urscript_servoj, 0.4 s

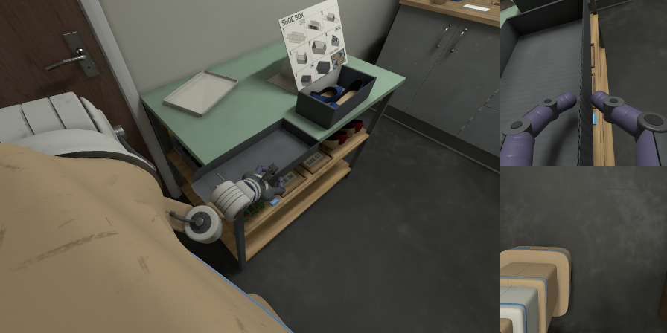R joints 105 54 -98 114 -83 -1 -120, 399 -340 962, 20 0 -98, 0 -100 0, 126, tips 0 -102 126, 0 101 129. L joints -4 37 -51 120 62 -46 86, 399 326 827, 83 19 -52, 5 -96 -26, 14, tips 0 16 146, 0 -15 146. Torso joints 507. Base. Head 49 50. Camera 70 58 1372, 42 49 -77, 76 -65 0
servoj([1.8275, 0.9419, -1.7137, 1.9953, -1.4549, -0.0248, -2.0914]) # right
rq_move(0) # right
set_thumb([0.000, -0.102, 0.126]) # right
set_index([0.000, 0.101, 0.129]) # right
servoj([-0.0760, 0.6484, -0.8875, 2.0877, 1.0735, -0.8047, 1.5005]) # left
rq_move(227) # left
set_thumb([0.000, 0.016, 0.146]) # left
set_index([0.000, -0.015, 0.146]) # left
set_torso([0.507])
set_base([0.000, 0.000, 0.0000])
set_head([0.8625, 0.8713])

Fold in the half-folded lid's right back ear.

set_index([0.000, 0.102, 0.128]) # right
servoj([-0.0531, 0.6693, -0.8797, 2.2173, 1.1523, -0.8890, 1.3642]) # left
rq_move(200) # left
set_thumb([0.000, 0.024, 0.146]) # left
set_index([0.000, -0.023, 0.146]) # left
set_base([0.000, 0.000, 0.0001])
